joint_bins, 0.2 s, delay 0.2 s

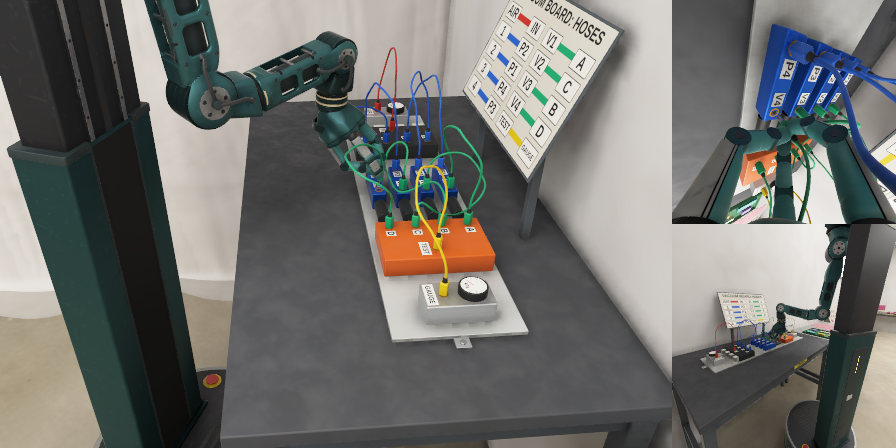R joints -56 0 101 3 -104 49, 324 255 86, 58 7 -81, 80 10 59, 1, tips 0 1 145, 12 7 152, -11 6 152. Torso joints 826. Base. Camera 581 -776 647, -26 80 -54, 95 31 0

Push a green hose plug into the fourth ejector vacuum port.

128 128 123 128 133 128 35 128 128 128 129 128 129 127 128 129 128 128 128 128
